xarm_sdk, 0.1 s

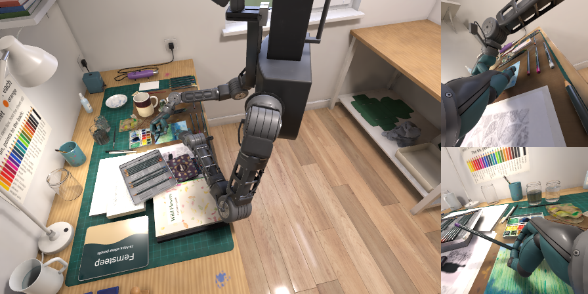R 579 0 761, -24 67 -70, 94 33 -1, 0, tips 19 35 106, 19 51 107, 6 45 63, -10 43 56. L 423 -3 727, 18 -17 -97, -71 66 -25, 21, tips 55 -104 75, 24 -133 108, 5 -146 109, -15 -135 107. Base. Camera 23 804 1678, 18 -64 -75, -98 -22 -5
right.set_servo_cartesian([578.5, -0.4, 760.5, -179.3, -45.3, 108.7])
right.set_gripper_position(0)
right.move_thumb(18.7, 35.4, 106.2)
right.move_index(19.3, 51.4, 106.8)
right.move_middle(6.4, 45.3, 62.7)
right.move_ring(-10.2, 43.4, 55.9)
left.set_servo_cartesian([423.5, -2.6, 726.7, -165.3, -0.1, -133.1])
left.set_gripper_position(183)
left.move_thumb(55.0, -103.8, 75.1)
left.move_index(24.2, -133.1, 108.0)
left.move_middle(4.6, -145.9, 109.5)
left.move_ring(-15.5, -134.8, 107.5)
base.move(0.0, 0.0, 0.0)

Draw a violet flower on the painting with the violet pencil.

right.set_servo_cartesian([578.0, 1.7, 760.2, -179.3, -45.4, 108.6])
right.move_thumb(21.0, 50.7, 98.8)
right.move_index(23.6, 36.5, 93.9)
right.move_middle(6.4, 45.4, 62.8)
right.move_ring(-10.2, 43.5, 55.9)
left.set_servo_cartesian([419.6, -0.1, 715.8, -168.4, -0.2, -133.0])
left.set_gripper_position(53)
left.move_thumb(55.0, -103.9, 75.1)
left.move_index(24.3, -124.3, 115.0)
left.move_middle(4.4, -144.2, 111.0)
left.move_ring(-15.4, -131.6, 110.1)
